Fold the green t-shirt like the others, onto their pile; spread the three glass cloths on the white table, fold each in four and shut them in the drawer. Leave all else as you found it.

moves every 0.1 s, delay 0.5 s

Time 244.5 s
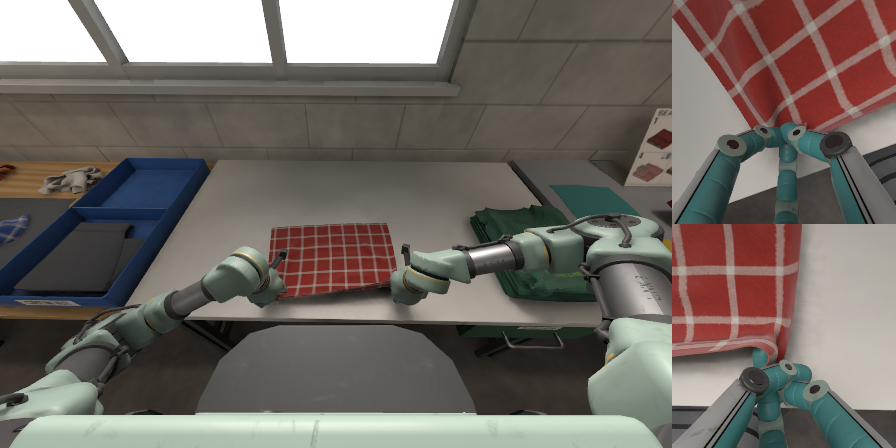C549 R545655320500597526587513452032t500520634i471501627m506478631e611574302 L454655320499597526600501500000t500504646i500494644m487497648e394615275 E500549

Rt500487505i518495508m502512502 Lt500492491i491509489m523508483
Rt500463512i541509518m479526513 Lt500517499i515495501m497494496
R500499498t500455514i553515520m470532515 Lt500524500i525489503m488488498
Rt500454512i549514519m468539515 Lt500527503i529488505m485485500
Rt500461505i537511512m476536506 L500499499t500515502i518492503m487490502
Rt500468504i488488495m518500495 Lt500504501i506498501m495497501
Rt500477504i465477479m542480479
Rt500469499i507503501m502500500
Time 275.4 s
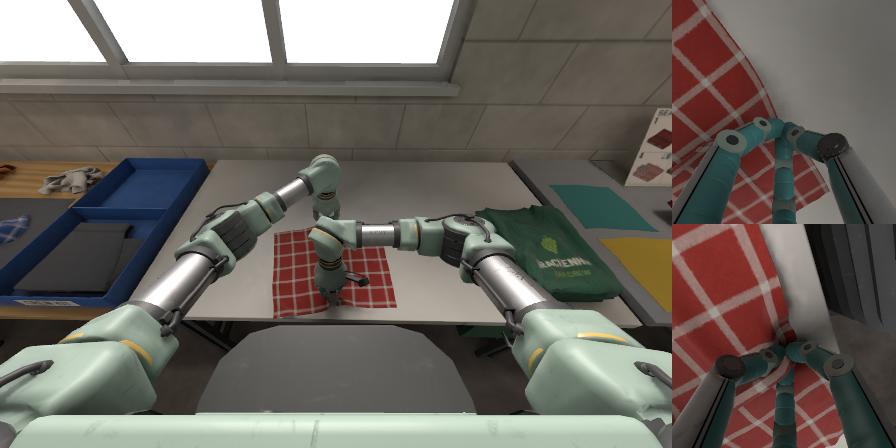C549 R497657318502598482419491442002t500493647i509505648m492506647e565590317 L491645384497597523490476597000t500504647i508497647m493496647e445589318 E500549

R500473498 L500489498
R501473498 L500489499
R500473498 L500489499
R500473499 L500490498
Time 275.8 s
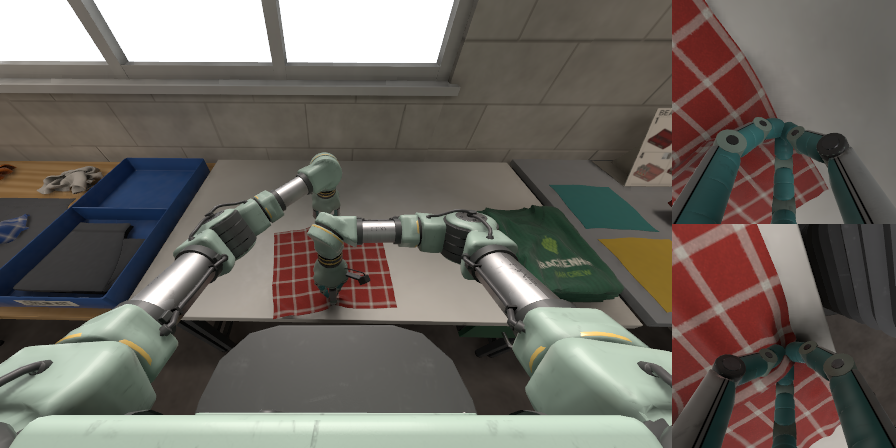C549 R497653317502598483419491442002t500493647i509505648m492506647e565588317 L491643384497597523490476597000t500504647i508497647m493496647e445588318 E500549

R500477498 L500491498
R500481498 L499492498
hold
hold
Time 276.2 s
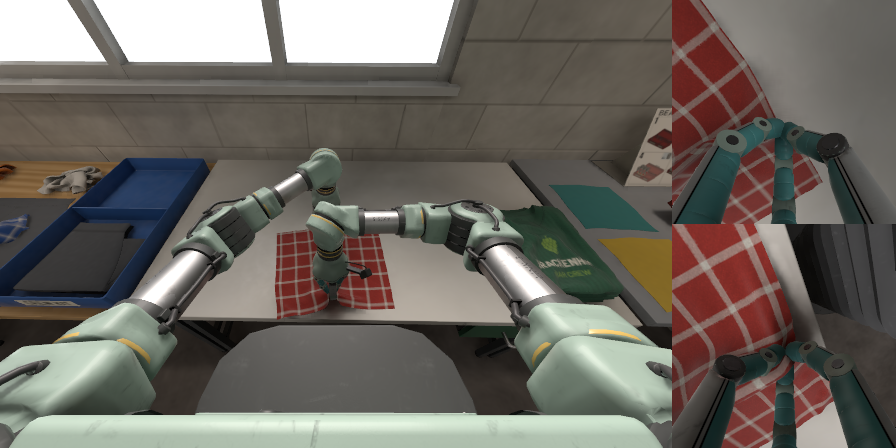C549 R497645317502598483419491442003t500493647i510505648m492506648e565583319 L491640384497597523490476597000t500504647i508497647m493496647e444587319 E500549

R500497499
hold
hold
hold
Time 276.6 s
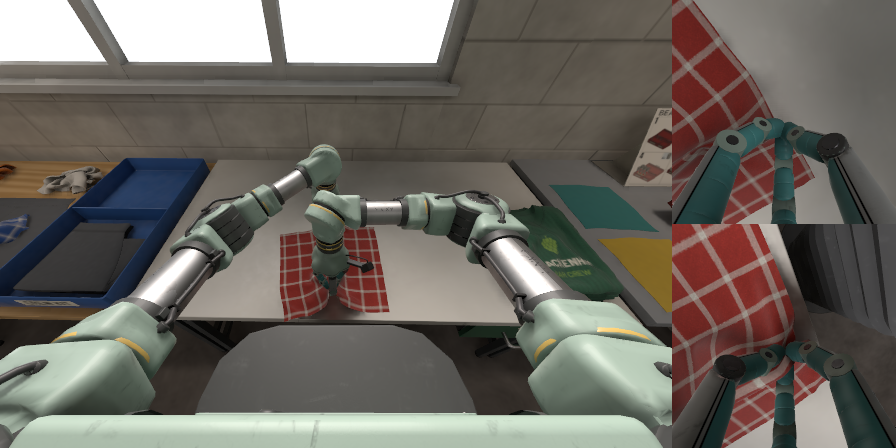C549 R497638317502598483419491442003t500493647i510505648m492506648e566579321 L491638384497597523490477597000t500504647i508497647m493496647e444586319 E500549

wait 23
R500492499 L500491498
R500483499 L500483498
R500471499 L500471499
R500463499 L500463498
R500457499 L500457498
R500455499 L500454498
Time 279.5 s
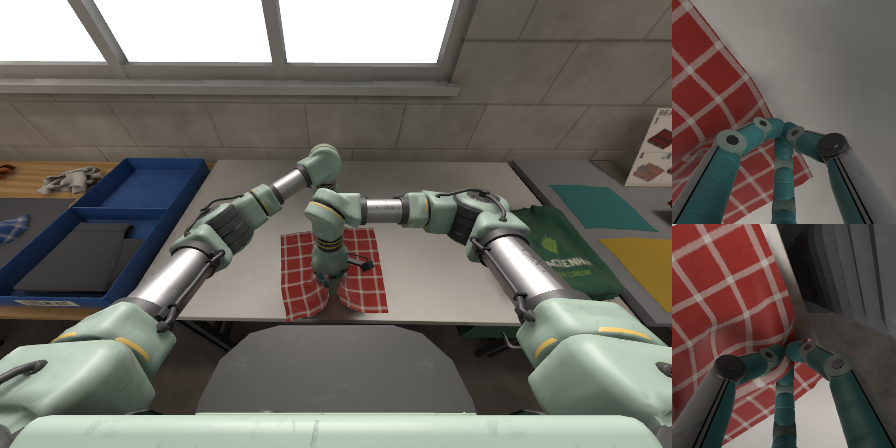C549 R497637317502598482419491442003t500493647i510505648m492506648e566578321 L491637384497597523490477597000t500503647i508497647m493496647e444586319 E500549

R500454498 L500454498
R500454498 L500454498
R500456499500499500500 L500455499500499500500
R501459500501498499500 L498459499501497499500
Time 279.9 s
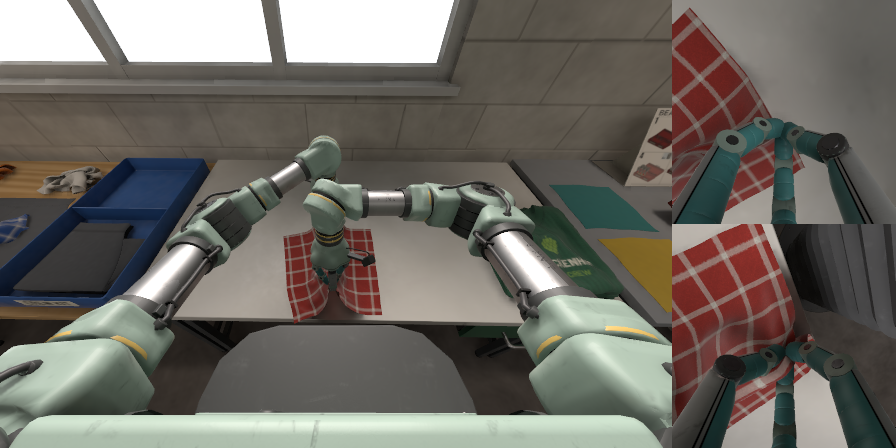C549 R497629317502598483419491442003t500493647i510505648m492506648e566571323 L491629384498597524490476597000t500504647i508497647m493496647e443580321 E500549

R506470504502493499500 L494470502501493498500
R511481509504488498500 L489481505501489496500
R518490516505484498500 L484490509502485495500
R523495521506483498500 L480494512502484494500
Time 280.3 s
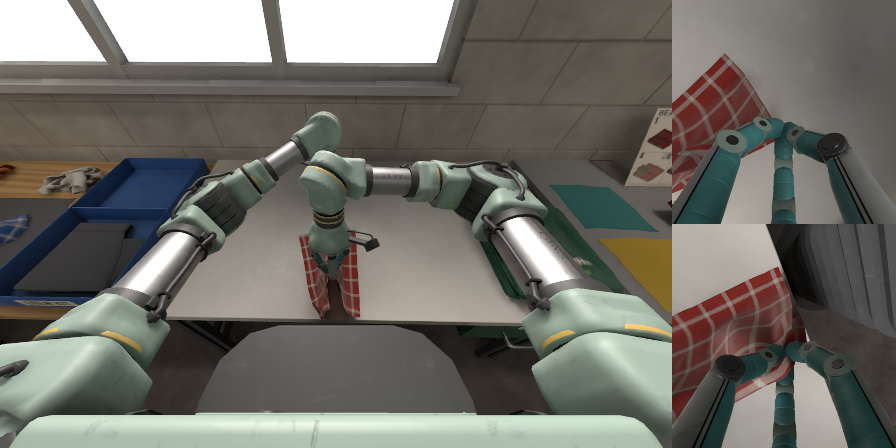C549 R497616317502598483419491442003t500493647i510505648m492506648e566564324 L491616384498597524490476597000t500504647i508497647m493496647e442574323 E500549

R524496524506482498500 L479496512502483494500
R524496524506482498500 L479496511502483494500
R522495524506482497500 L481496508503483494500
R521495524506482497500 L482495507503484494500
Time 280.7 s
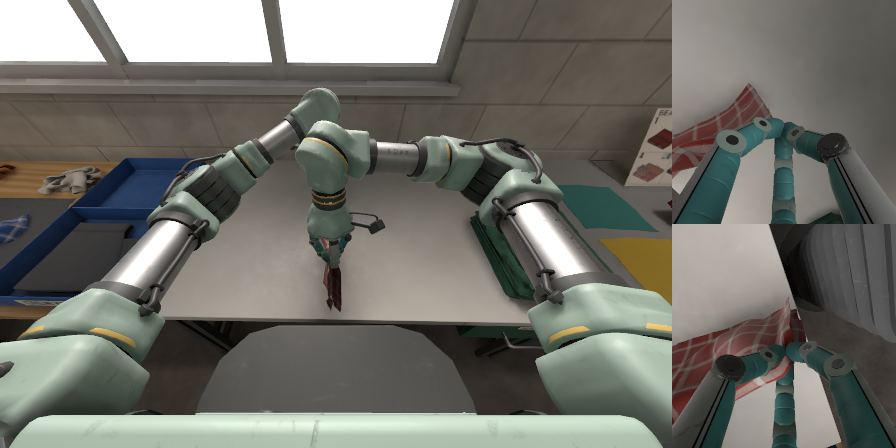C549 R499605318504599485423493437003t500493647i510505648m492506648e566555325 L490606385498597524484476596000t500504647i508497647m493496647e441567324 E500549

R520495524506482497500 L483495505503484494500
R520496525506482498500 L483495504502484494500
R519496526506483498500 L484495503502483494500
R519496527506483498500 L484495503502483493500
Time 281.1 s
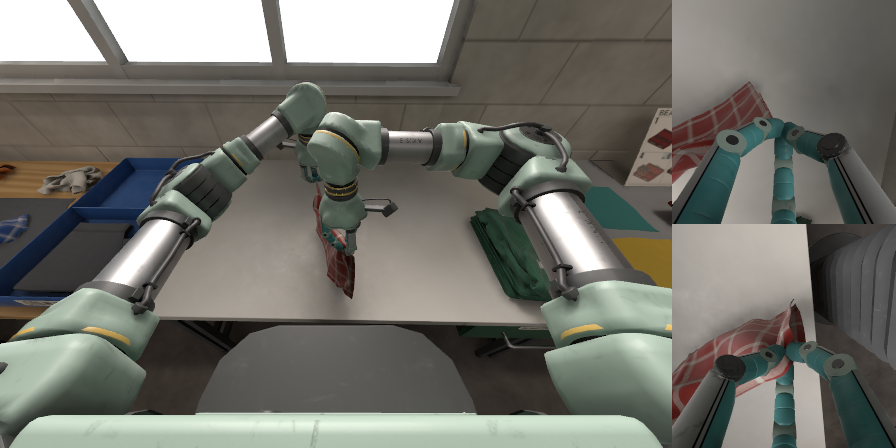C549 R506604326508599492437499423003t500493647i509505648m492506648e571548324 L484604389500597526465476590000t500504647i508497647m493496647e437567324 E500549

R518495528507482498500 L486496502502483493500
R518496529507482498500 L486496502502483494500
R516495529507482498500e509497497 L487496500502483494500
R516496530506482497500 L488495499502483494500
